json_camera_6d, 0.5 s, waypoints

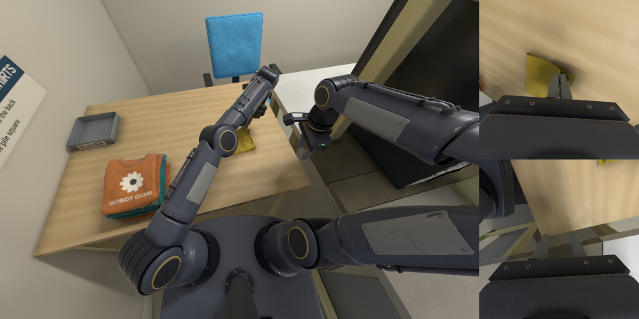R 215 -30 546, 0 53 85, -9 -84 53, 40. L 23 -154 740, -35 64 68, 82 -15 56, 2. Base. Head -5 58. Camera 586, 0 -53 -85
{"right": {"position": [0.215, -0.030, 0.546], "rotation": [-0.996, 0.076, -0.051, -0.092, -0.844, 0.528], "gripper": 0.040}, "left": {"position": [0.023, -0.154, 0.740], "rotation": [-0.462, -0.752, 0.470, 0.816, -0.153, 0.557], "gripper": 0.002}, "base": [0.000, 0.000, 0.000], "head": [-0.086, 1.013]}

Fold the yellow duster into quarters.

{"right": {"position": [0.215, -0.030, 0.546], "rotation": [-0.995, 0.080, -0.051, -0.095, -0.840, 0.534], "gripper": 0.040}, "left": {"position": [0.022, -0.153, 0.740], "rotation": [-0.461, -0.752, 0.470, 0.816, -0.152, 0.558], "gripper": 0.000}, "base": [0.000, 0.000, 0.000], "head": [-0.086, 1.013]}
